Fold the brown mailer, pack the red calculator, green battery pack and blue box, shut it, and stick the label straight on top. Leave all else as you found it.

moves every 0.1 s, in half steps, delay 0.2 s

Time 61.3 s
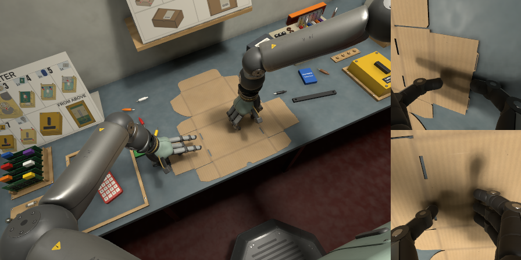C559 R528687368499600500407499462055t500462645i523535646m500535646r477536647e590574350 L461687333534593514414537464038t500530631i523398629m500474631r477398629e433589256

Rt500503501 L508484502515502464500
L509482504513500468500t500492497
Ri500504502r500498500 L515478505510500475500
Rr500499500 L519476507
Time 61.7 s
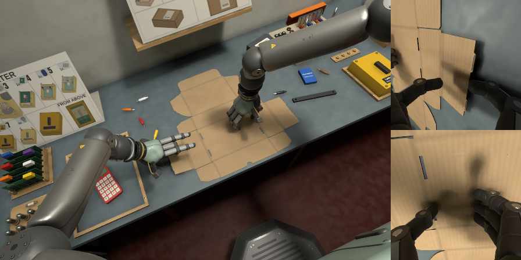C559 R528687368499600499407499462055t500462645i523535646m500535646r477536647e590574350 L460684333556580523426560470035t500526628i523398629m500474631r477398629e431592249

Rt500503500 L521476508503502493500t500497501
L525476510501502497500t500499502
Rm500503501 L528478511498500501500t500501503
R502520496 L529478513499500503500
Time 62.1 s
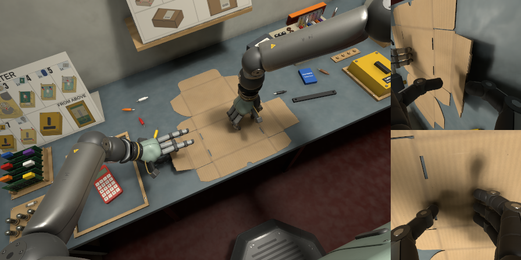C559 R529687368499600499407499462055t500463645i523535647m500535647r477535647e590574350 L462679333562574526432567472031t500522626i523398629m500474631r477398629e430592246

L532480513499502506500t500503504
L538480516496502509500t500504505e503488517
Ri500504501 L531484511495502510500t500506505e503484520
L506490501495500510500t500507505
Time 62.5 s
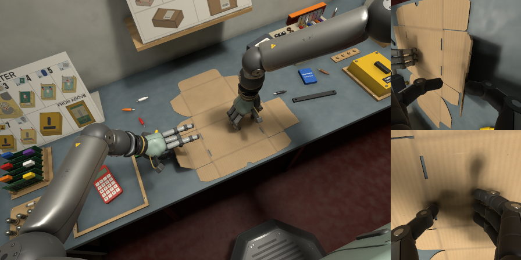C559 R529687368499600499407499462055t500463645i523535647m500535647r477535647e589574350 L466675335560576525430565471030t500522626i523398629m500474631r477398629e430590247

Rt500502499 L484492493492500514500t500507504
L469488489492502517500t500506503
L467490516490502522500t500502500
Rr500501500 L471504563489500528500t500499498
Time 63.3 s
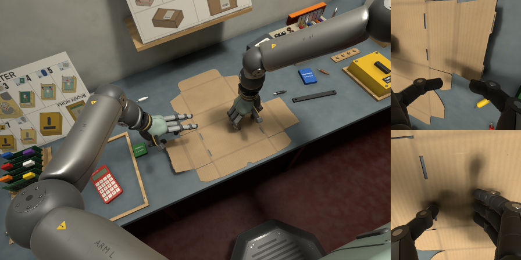C559 R529687368499600499407498462054t500463644i523535646m500535647r477535646e590574350 L459674349533593514413536465037t500528629i523398629m500474631r477398629e436584265

L536546527495500515500
Rt500501501 L542552518496500512500
L535548514498500508500
L517538508
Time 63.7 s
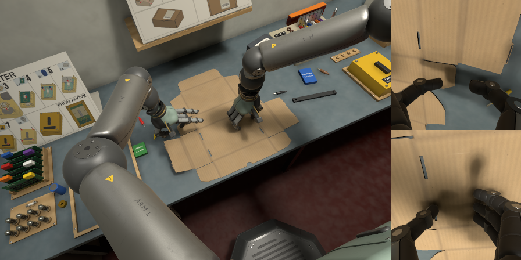C559 R529687368499600499407499462054t500463644i523535646m500535647r477535646e590574350 L463681359521597509410523463036t500528629i523398629m500474631r477398629e449586283

L509524504
L513508506
L520504506e512498511
L523502507
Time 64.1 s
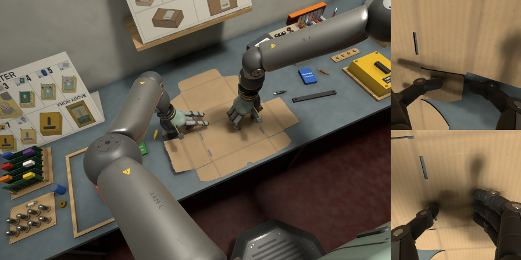C559 R528687368499600499407499462054t500463645i523535646m500535647r477536646e589574350 L467689361518598508409519463036t500528628i523398629m500474631r477398629e455590288

L518500506
Rt500501500m500504500 L515496505502500496500
L511494503504500488500
Rt500501500 L506490501510500475500t500496500
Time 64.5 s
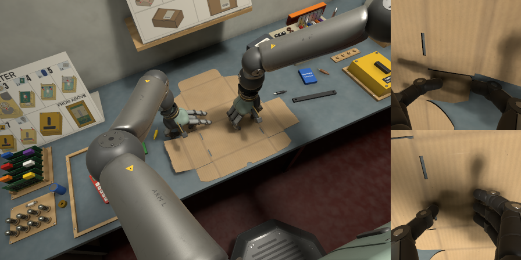C559 R528687368499600499407499462054t500463645i523535646m500535647r477536646e589574350 L470689362517598508409519463039t500530629i523398629m500474631r477398629e456589289

Ri500505502m500504501 L502486499514500465500t500494499
L502484499514502463500
L503486498514502463500t500493499
Rm500503501 L504486500515500464500t500493498
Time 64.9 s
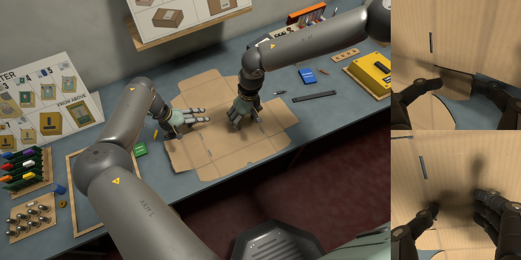C559 R528687368500600499407499462056t500463645i523535646m500536646r477536646e589574350 L470687362531594514413534464040t500532630i523398629m500474631r477398629e451591284

L506484501514500465500t500492498
Ri500506502 L508484502513502468500
L511480503511502476500
Rm500502501 L518476506507500484500t500494499
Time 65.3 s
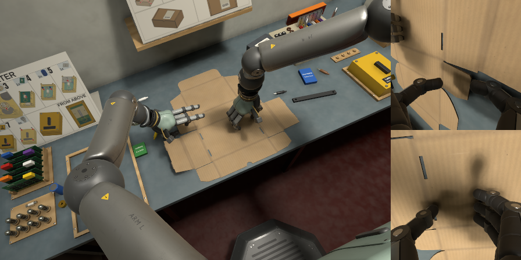C559 R528687368499600499407499462056t500463645i523535646m500536646r477536646e589574350 L469683362556580523426561470037t500529629i523398629m500474631r477398629e446595277

L524474508501500494500
L530472510499502503500t500497501
Ri500507502 L533474512497502507500t500499502
L536478513496500509500t500501503
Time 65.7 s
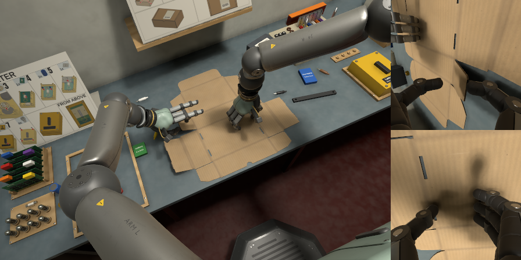C559 R528687368499600499407499462056t500463645i523535647m500536647r477536646e590574350 L471678363561575526431567472032t500523626i523398629m500474631r477398629e445595275

L527484509495500510500t500503504
L504494500495502510500t500505505
L483498492494502513500t500506505
L470496486492500517500t500506504
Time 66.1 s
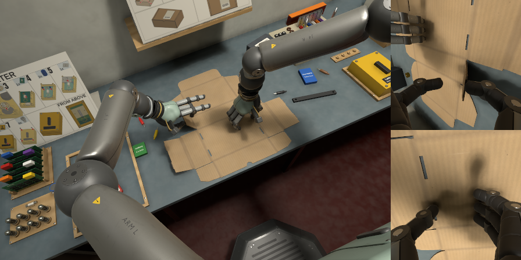C559 R528687368499600499407499462056t500463645i523535647m500536647r477536646e589574350 L475673365555580524426560470031t500522627i523398629m500474631r477398629e445592276

Ri500507501m500501500 L459494490497500507500t500504501
L450496503506500487500t500501499
L457500506509500480500t500500498
Rt500500501m500500501 L482498504504500488500
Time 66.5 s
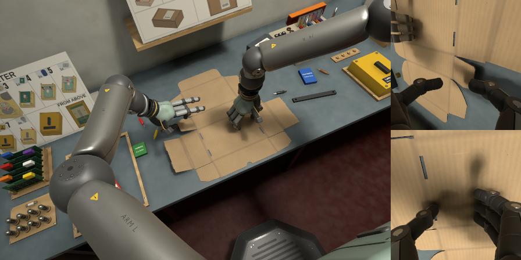C559 R529687368499600499407499462056t500463645i523536647m500537647r477536646e590574350 L467673363551583521423555469036t500528631i523398629m500474631r477398629e444588277

Rm500500501 L498498501
Rm500500501
hold
Rm500499501
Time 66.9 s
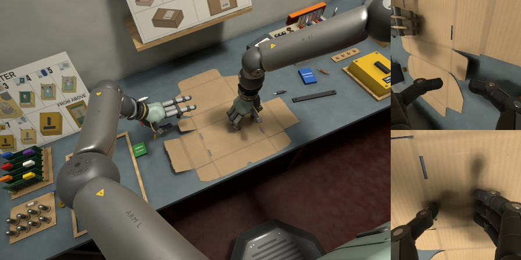C559 R528687368499600499407499462056t500463645i523535646m500537646r477536646e589574350 L463673364557578524427562470036t500527629i523398629m500474631r477398629e446590278

hold
Ri500508502 L500502500
hold
Rm500499501
Rt500499500
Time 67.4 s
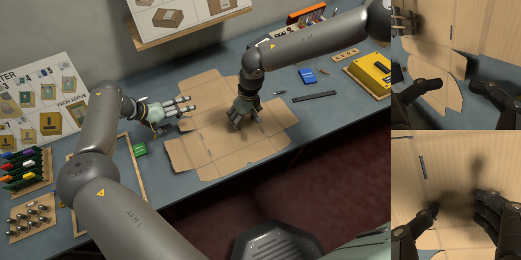C559 R528687368500600500407499462056t500463645i523535646m500536647r477536646e589574350 L463673364557579524427562470036t500527629i523398629m500474631r477398629e446590278

Rt500499500
Rt500500499
Lt500506506i500504503m500495506r500504503
Ri500509502 Lt500518514i500513510m500480515r500513510
Lt500535517i500522515m500463516r500522515
Rt500501501 Lt500541511i500524514m500459509r500524514
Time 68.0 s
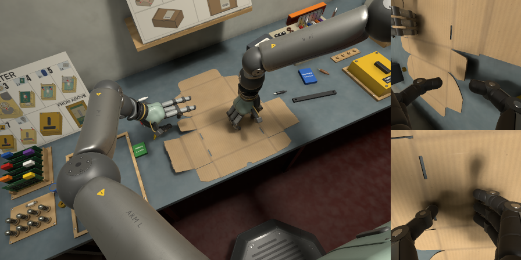C559 R528687368499600499407498462056t500462644i523535647m500536647r477536646e590574350 L463673364557579524427562470041t500530632i523399631m500471634r477399631e446590279

Ri500510501 Lt500530504m500471502
Lt500518499i500510504r500510504
Rm500499500 Lt500509499i500504502r500504502
Lt500505499m500499500
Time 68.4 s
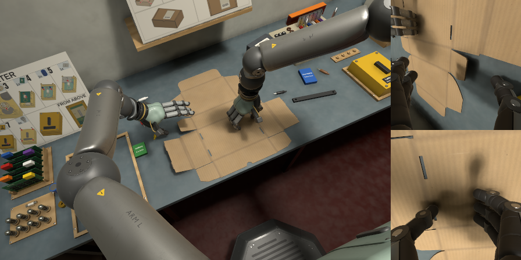C559 R528687368499600499407498462056t500463645i523535647m500536647r477536646e590574350 L463673364557579524427562470123t500569646i523423645m500429647r477423645e446590278

Rm500498500 L507500503t500498499i500503500m500502500r500503500
L531500511503500493500t500493499i500506500m500506500r500506500
L553502521506500487500t500490499i500509500m500509500r500509500
Rm500498501 L555506520505500485500t500490499i500510500m500510500r500510500
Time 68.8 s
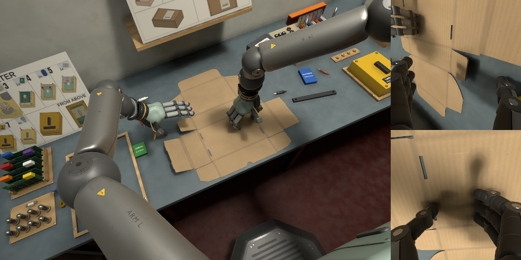C559 R528687368499600499407499462056t500463645i523535646m500536646r477536646e589574350 L464673364558578524428562470126t500573646i523427647m500428647r477427647e446590279

L543506516504500488500t500491500i500511500m500511500r500511500
Ri500510502 L532496513504500491500t500492500i500511500m500511500r500511500
L524482508503500493500t500494500i500511500m500511500r500511500
Rm500497501 L521470508t500495500i500511500m500511500r500511500
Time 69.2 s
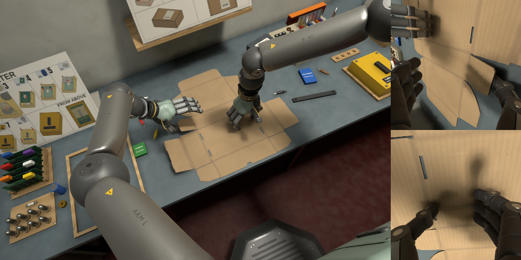C559 R528687368499600499407499462056t500463645i523535646m500536647r477536646e589574350 L474674368565571527434570473104t500562645i523440647m500440647r477440647e448594280

L521468508t500505500i500511500m500512500r500511500
L526472512t500508500i500511500m500512500r500511500
L535482514499500503500i500512500m500512500r500512500
Ri500510501m500497500 L540490515i500512500m500511500r500512500
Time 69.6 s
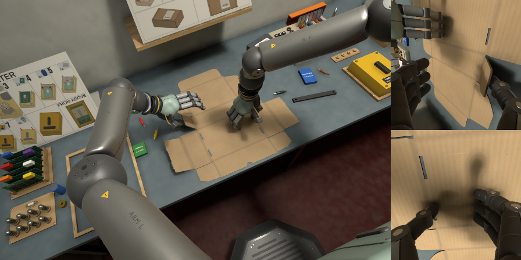C559 R528687368499600499407499462055t500463645i523535647m500536647r477536646e589574350 L479668370567569527436572474090t500561645i523452647m500453647r477452647e448593279

L540494515i500512500m500511500r500512500e510496513
L540504515t500487501i500499500m500499500r500499500
L541512517500500500500t500485501i500497500m500498500r500497500
L540522515t500481500i500500499m500501499r500500499
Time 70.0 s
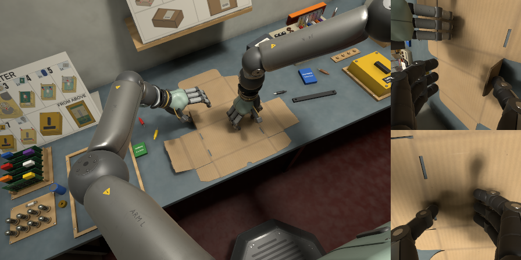C559 R528687368499600499407499462055t500463645i523535647m500536647r477536646e589574350 L487666374566570527435571474084t500568645i523466647m500466647r477466647e449593281

Ri500511501 L535526514i500503499r500503499
L530532510t500488499i500505499m500506499r500505499
L521536508t500490500i500506500m500506500r500506500
L512528504t500491500i500506500m500506500r500506500
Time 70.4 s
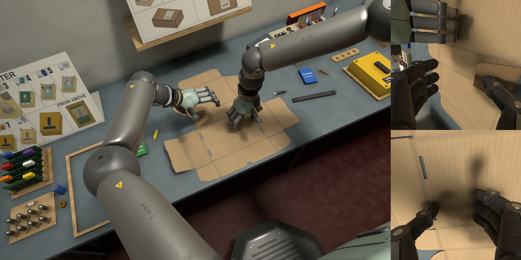C559 R528687368499600499407499462055t500463645i523535646m500536647r477536646e589574350 L494670376566571527435571473069t500552645i523464646m500466646r477464646e453595284

L503512501t500491500i500507500m500506500r500507500
L496504498t500490499i500506499m500505499r500506499
Rm500496500 L496504498t500490499
Ri500509501 L496504498t500490498i500504499m500503499r500504499
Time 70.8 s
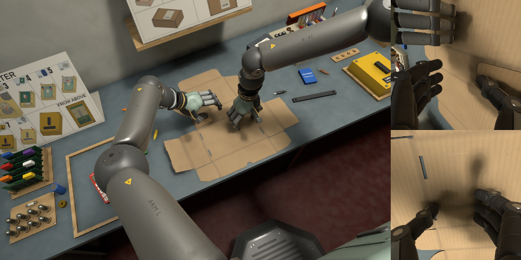C559 R528687368499600499407499462056t500463645i523537646m500536647r477536646e589574350 L497675378566570527435571474050t500541645i523472646m500473646r477472646e456598286

L496502498t500490498m500502500
L487490494t500498501i500495502m500494502r500495502
Ri500508501 L478476490i500497502m500497502r500497502
Ri500508502 L471470487t500499502m500498501
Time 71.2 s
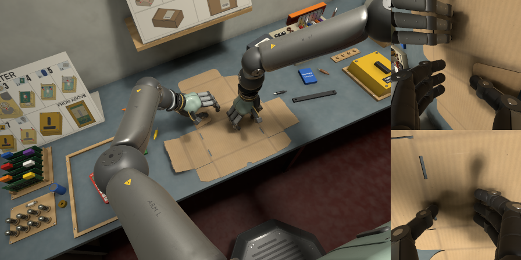C559 R528687368499600499407499462055t500463645i523537646m500536647r477536646e589574350 L495676377566570527435571473038t500531643i523476645m500476645r477476645e455598286

L467472485t500498500i500502500m500502500r500502500
L466484483498500504500t500493499i500505499m500505499r500505499
Ri500508502 L462494484495500510500t500488497i500508498m500508498r500508498
L468502487492500521500t500481494i500511497m500512497r500511497
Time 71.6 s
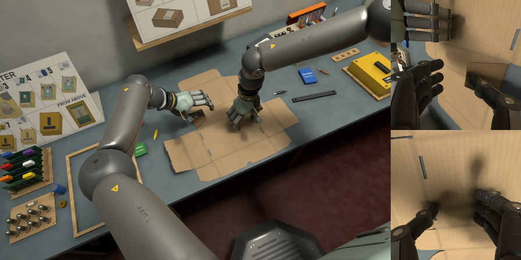C559 R528687368499600499407499462055t500463645i523536646m500536646r477536646e589574350 L489671375565570527435571474039t500530645i523473647m500473647r477473647e451595282

Ri500507502 L480506491487500532500t500480493i500512497m500512497r500512497
Rt500501500 L493510497482500539500t500504502i500498501m500498501r500498501
L500512500481500545500t500507504i500498502m500497502r500498502
L502514499482502547500t500506505i500500502m500499502r500500502
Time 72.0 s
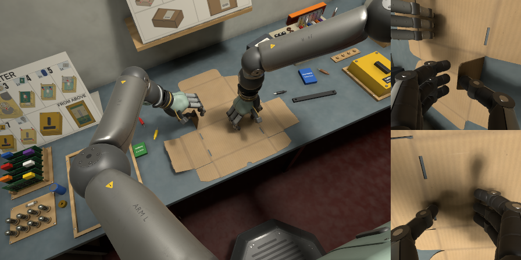C559 R528687368499600499407499462055t500462645i523536647m500535647r477536646e589574350 L482671371551583522423555468009t500512640i523484644m500485644r477484644e450590283

L502516499482502547500i500502501m500502501r500502501
L500516500479500546500t500498501i500504501m500503501r500504501
L500514500483498544500t500498500i500501500m500501500r500501500
L499508498497500533500t500489496i500506498m500505498r500506498
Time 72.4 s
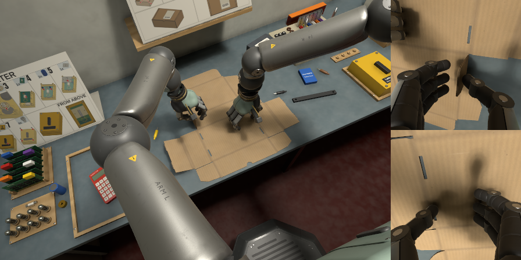C559 R528687368499600499407499462054t500463645i523536647m500535647r477536646e589574350 L481675371520598508409521463018t500519644i523483646m500483646r477483646e460584293

L494504494507500519500t500498500i500502500m500502500r500502500
Rt500501500i500505501m500498500 L490502492513500513500t500497501i500504501m500504501r500504501e470492479
L494502494515500509500t500499502m500502501e468492480
Rm500499500 L498500497510500505500t500498501i500504500m500504500r500504500
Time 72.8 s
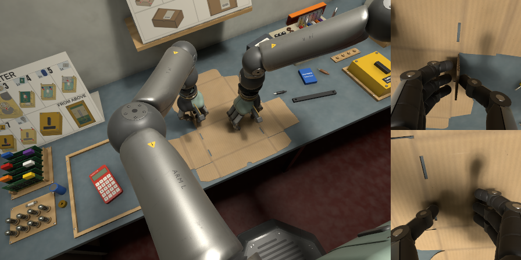C559 R528687368499600499407499462053t500463645i523537647m500534647r477536646e589574350 L479677370498600507408501462010t500513643i523487646m500486646r477487646e466582298

Ri500505502m500500501 Lt500496501i500506500m500505500r500506500
L503500501t500495500i500506500m500505500r500506500
Rm500501501 Lt500495500i500505500m500505500r500505500
Rt500501501 Lt500499500i500502500m500505500r500504500
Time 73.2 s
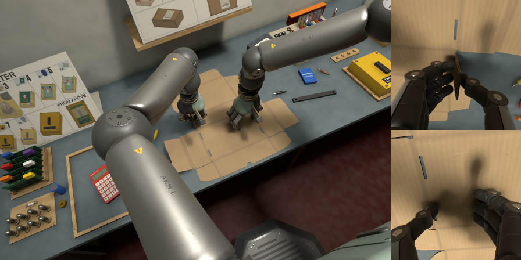C559 R528687368499600499407499462053t500463645i523537646m500534646r477536646e589574350 L479677370495599514407500462005t500512645i523491647m500490647r477491647e461581295

Ri500504502 Lt500492497i500505498m500503499r500504498
R505502497t500497500i500508501m500506500r500503500 Lt500482491i500510495m500507496r500509495
R505474497t500492501i500512501m500510500r500507500 Lt500474484i500515493m500512494r500514493
R504444488501504502500t500489500i500516500m500512500r500509500 Lt500474484i500515493m500512494r500514493
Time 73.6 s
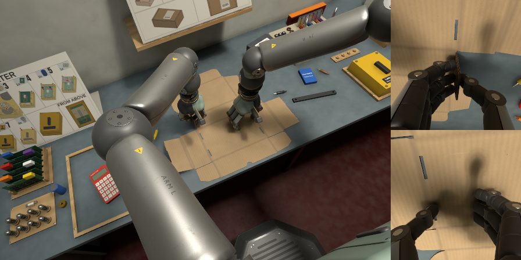C559 R528687368499600499407499462053t500463645i523537647m500534647r477536646e590574350 L479677370495599514407500462000t500511646i523493647m500493647r477493647e462581295

R509426473501512509500t500492500i500506499m500508500 Lm500512494
R519430451497524518500i500499499 L502492499497500499500i500515493
R528434431495534529500r500502500e615474522 L506484501494500499500
R535440417493542535500e631488517 L509478506492500498500
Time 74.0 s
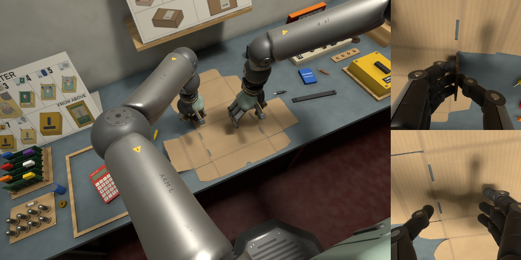C559 R530676364495600500405495468073t500454645i523550647m500545647r477544646e596568352 L478677370495599513407500462000t500508644i523493647m500494646r477494646e461581295

R536448411493546538500e630506508 L509476506489500497500
R537468408497548537500e613522500 L506474506488500496500
R540494406503554538500e594542496 L505476504490498495500e542484526
R538518413506552539500e576564493 L503478505491498496500e546484525
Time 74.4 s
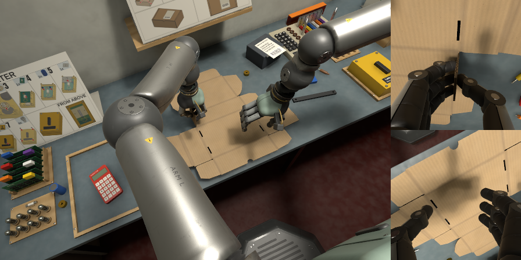C559 R536664349472596501404472496074t500454645i523546647m500546647r477545647e624564356 L480673371497600507407500462000t500508644i523493647m500493646r477494646e466579298

R529536433507542538500 L504476507491500496500e553488528
R519546460508528532500 L505482504491500496500e547494522
R511552484508518528500 L503488501e532500513
R504552495510510524500e586608449
